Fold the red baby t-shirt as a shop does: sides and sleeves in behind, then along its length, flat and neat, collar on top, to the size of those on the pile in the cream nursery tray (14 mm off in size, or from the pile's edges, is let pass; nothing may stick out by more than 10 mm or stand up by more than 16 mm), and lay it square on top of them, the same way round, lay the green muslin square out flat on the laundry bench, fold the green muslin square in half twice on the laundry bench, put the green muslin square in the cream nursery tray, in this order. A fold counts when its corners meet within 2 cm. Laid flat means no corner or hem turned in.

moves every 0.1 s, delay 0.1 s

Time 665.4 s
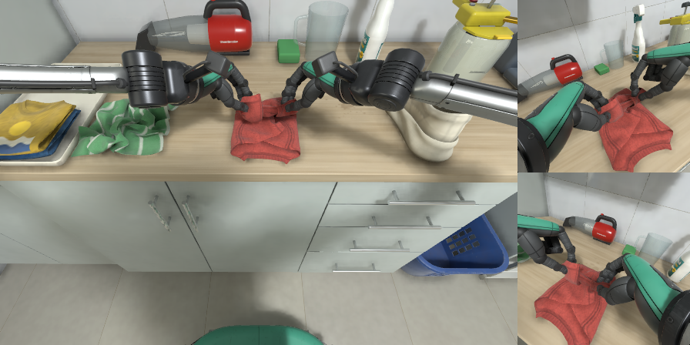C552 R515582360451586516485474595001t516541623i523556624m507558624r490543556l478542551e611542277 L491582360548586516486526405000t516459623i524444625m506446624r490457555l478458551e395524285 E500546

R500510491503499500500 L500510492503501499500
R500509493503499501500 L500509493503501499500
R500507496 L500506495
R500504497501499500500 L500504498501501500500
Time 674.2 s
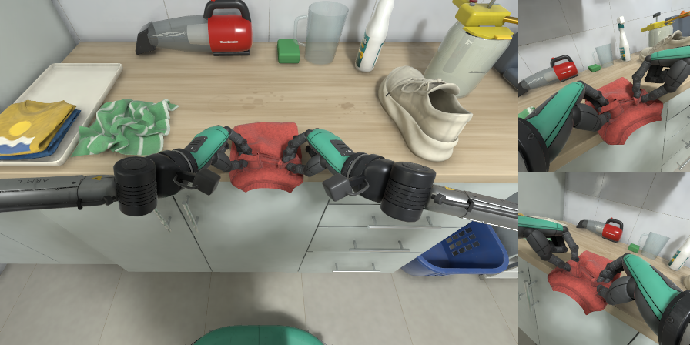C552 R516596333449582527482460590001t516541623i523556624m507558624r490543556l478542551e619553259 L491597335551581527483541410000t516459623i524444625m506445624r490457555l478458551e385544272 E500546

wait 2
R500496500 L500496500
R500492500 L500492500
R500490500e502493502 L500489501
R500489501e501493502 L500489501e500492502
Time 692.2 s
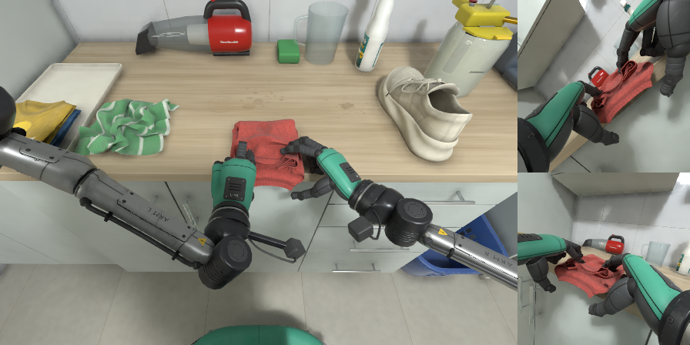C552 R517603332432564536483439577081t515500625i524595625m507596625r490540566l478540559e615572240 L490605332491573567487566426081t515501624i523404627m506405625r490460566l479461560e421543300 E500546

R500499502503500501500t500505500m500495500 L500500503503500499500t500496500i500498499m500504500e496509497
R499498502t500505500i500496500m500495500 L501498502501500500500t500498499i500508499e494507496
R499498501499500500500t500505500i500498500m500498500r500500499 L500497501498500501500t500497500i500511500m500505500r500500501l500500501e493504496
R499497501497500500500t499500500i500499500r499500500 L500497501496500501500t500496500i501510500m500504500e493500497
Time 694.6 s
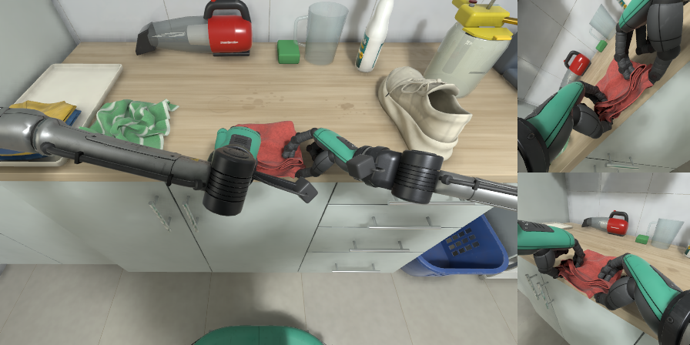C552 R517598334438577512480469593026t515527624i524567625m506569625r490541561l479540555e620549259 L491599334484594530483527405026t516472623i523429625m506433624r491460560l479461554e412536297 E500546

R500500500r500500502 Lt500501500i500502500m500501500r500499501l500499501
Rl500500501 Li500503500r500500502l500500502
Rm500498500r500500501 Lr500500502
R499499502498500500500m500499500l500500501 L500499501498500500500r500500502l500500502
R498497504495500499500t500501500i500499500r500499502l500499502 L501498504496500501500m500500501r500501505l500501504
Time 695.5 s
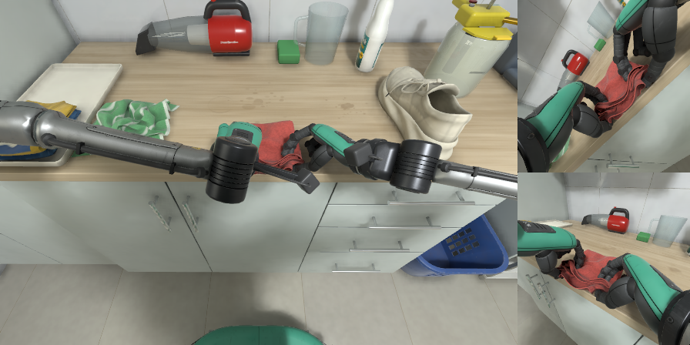C552 R516597336438578509480473594016t516533624i523564625m506565625r490540565l479539559e620547262 L491598336483595527483525405021t516470624i523434625m506435624r490460565l479461559e412536297 E500546

R499500502507500502500t501513496m500492498r500500497 L500501501506500499500i499508498m500507498r500500497
R499500502508500502500t501509497i499494499r500500497l500500498 L500501501508500499500t501491497i500507498m500505499r500500497l501499498
R499500502508500502500i499494499l500500498e500511494 L500500501509500498500t501492497i500506498m500506498l501499498e502502501
R500500501508500502500t501510496i499493498m500494498r500500497l500501498 L500501501510500498500r500500497l500500498
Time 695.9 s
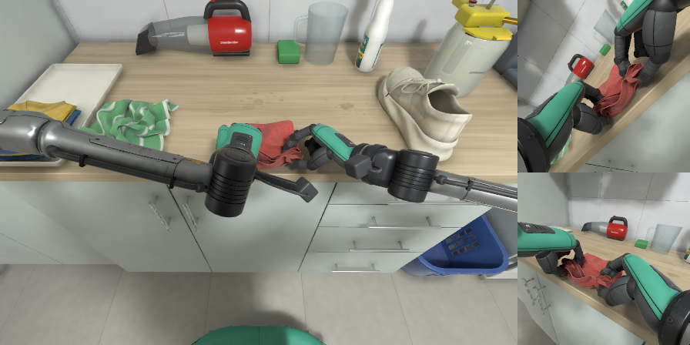C552 R516597337436575517480463591004t516540622i523560624m506560624r490540561l479540555e620551260 L491598337485592537484534408005t516460621i523439624m506440623r490460561l479460555e412537297 E500546

R499500501509500502500t501511496i499492498l500501498 L501501501511500498500t501491497i499507498r500499497l500500498
R499501501508500502500m499494498r500501497l500501498 L501501500510500498500m499506498l500500498
R500501501505500501500t500512496m499494498l500501498 L500501500507500498500r500499498l500499498
Ri499491497m499493498l500501498 L500500500t501490497i499507498m499507498
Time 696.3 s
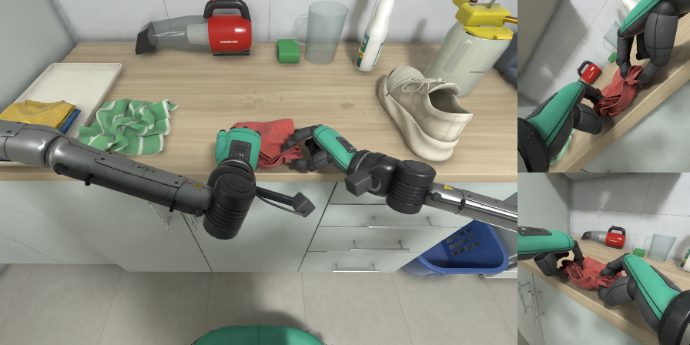C552 R516597338435571526481452586004t517540622i523559625m506559624r490541558l478541553e619556256 L492598337488586550485548414004t516460621i523440624m506441624r490459558l479460553e413539297 E500546

Rr499501499 Lr499499498l500499499
Rt501513495 Ll500499499
Ri499491497m500493497r500501499 Lt501489496i499508498m500508497r499499499
Rr500502499 Lr500498499
hold
Lt501488496i499509498
hold
Li499509497m499508497
Lt501487495m499509496
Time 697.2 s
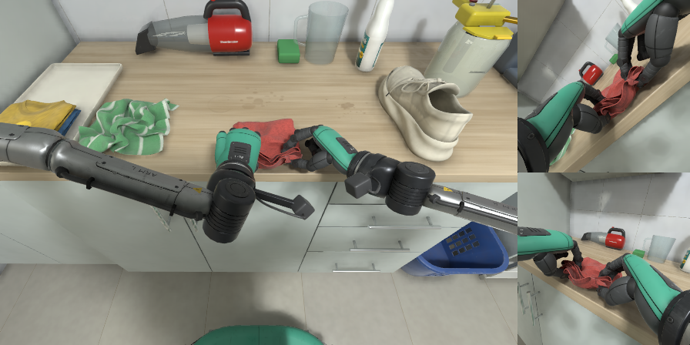C552 R516597338434571526482451585003t517540622i524558625m506559624r490543556l478542551e619557256 L492598338488585551485549414004t516460622i523441625m506442625r490457556l478459551e413539297 E500546

Li499509497
Lt501486495m500509496
hold
hold
hold
Li498510497
hold
hold
Lt501485494m499510496
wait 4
R500498500 L500498500
R500495500 L499495501
R500493501499500499500 L499493501
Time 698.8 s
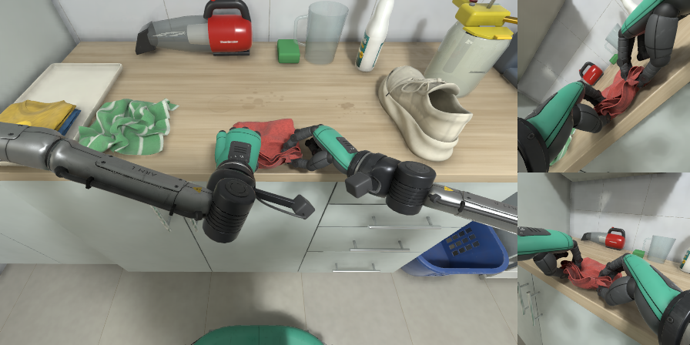C552 R516596338435571526482451585003t517540622i524558625m506559624r490543556l478542551e619557255 L492597338488585551485549414003t516460623i523441626m505443625r490457556l478459551e413539297 E500546

R500491501498501499500 L500492501
R500490502 L500490502
R500489502498500499500 L500489502499500501500e498492500
R500487503 L500488502e498491500
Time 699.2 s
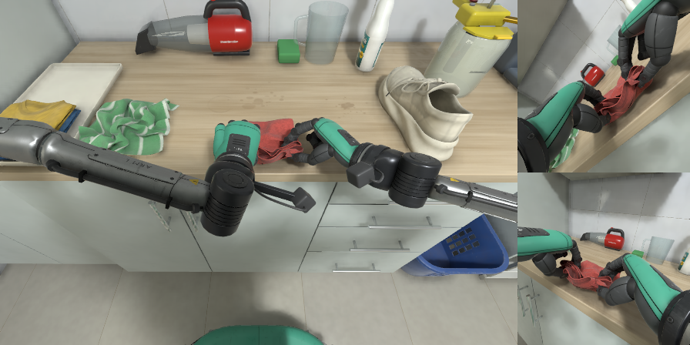C552 R516592338436572525482453587003t517540622i524558625m506559624r490543556l478542551e620554257 L491593338488585551485549414003t516460623i523441626m505443625r490457556l478459551e412538297 E500546

R501486504498500499500m500493497 L500486502e498491500
R501486504496500499500 L499485504499500500500e497490499
R500484506495500499500 L499484506498500500500
R500482509494500498500t500514495 L499482508496500501500
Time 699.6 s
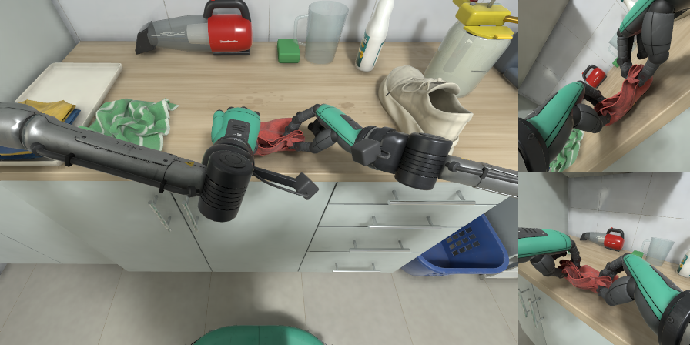C552 R516586340436574522481458589003t517540622i524558625m506559624r490543556l478542551e620548260 L491587340488586549485548413003t516460623i523441626m505443625r490457556l478459551e411534297 E500546

R501481511492500498500 L499482510495500501500
R501479511491500498500 L500480511495500501500
R500478511491500498500i498490497m499492497e496476513 L500479511495500501500
R500478509492500498500e496478511 L499479509496500501500
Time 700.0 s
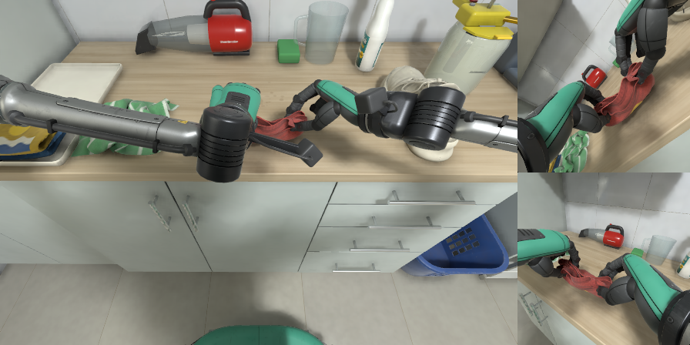C552 R517578344439578512480469593003t516540623i524558625m506559625r490543556l478542551e620540265 L491579344486589543484541410003t516460623i523442626m505443625r490457556l478459551e410529296 E500546

R500479506492501498500t501515494e497481508 L499480506496500501500
R500480504492501498500m500492496e495486508 L500480504495500501500
R500479504493500498500 L500479503495500501500
R500479503494500499500 L500480502495500501500
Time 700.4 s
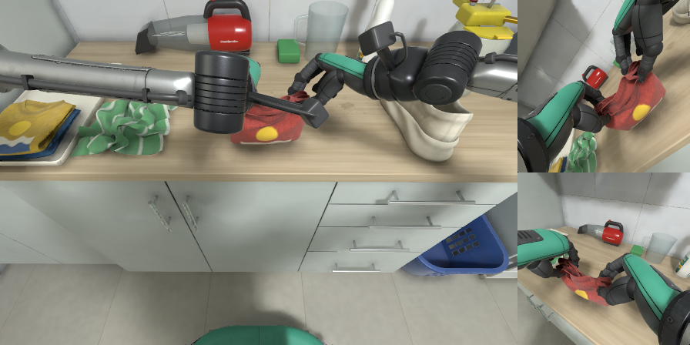C552 R517569347441581504480481596003t516539623i523558625m506558625r490543556l478542551e618532269 L491570346485592536484534407003t516461623i523442626m505443625r490457556l478459551e409524295 E500546

R500481502494500499500 L500482502495500501500
R500482502494500499500 L500482502496500501500e502488499
R500483501495500499500 L500483502497500500500
R500485501496500499500 L500485501497500500500
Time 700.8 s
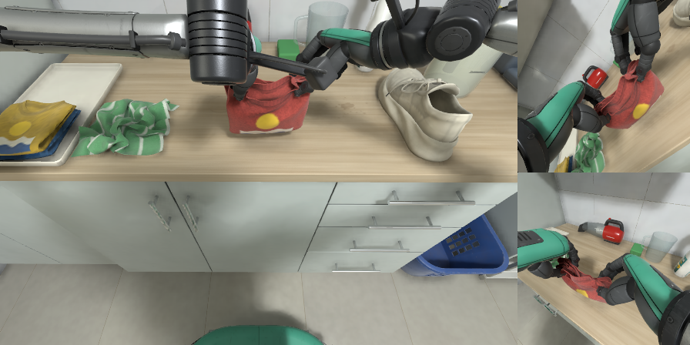C552 R517561347442581496480490597003t516539623i523558625m506558624r490543556l478542551e616528271 L491562347484594530483528405003t516461623i523442626m505443625r490457556l478459551e410520295 E500546

R500487501496500499500 L500488500497500501500
R500492501 L500493500t501484494i499510496
hold
hold
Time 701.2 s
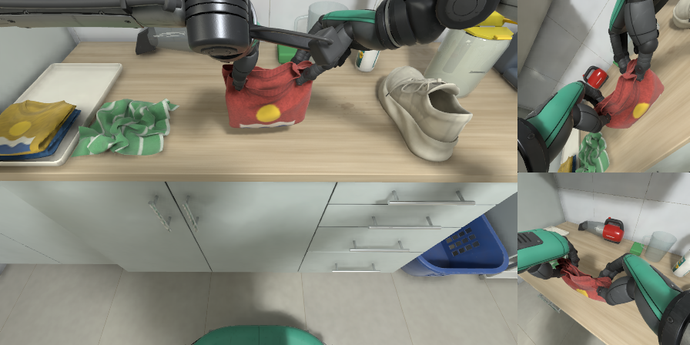C552 R517557348443582493480495598003t516539623i523558625m506558624r490543556l478542551e615526273 L491559347483595527483524405003t516461623i524442625m505443625r490457556l478459551e410517294 E500546

hold
hold
hold
hold
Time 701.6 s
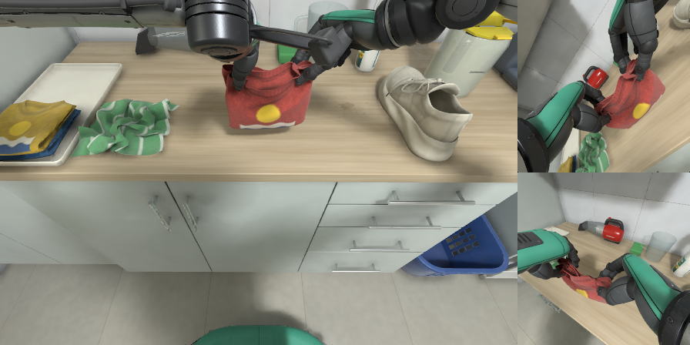C552 R517557348443582493479494598003t516539623i523558625m506558624r490543556l478542551e615526273 L491559347483595527483524405003t516461623i524442625m505443625r490457556l478459551e410517294 E500546

R500496498 L500497499
R500493497 L500494498
R500491497 L500491497
R500489497 L500490496
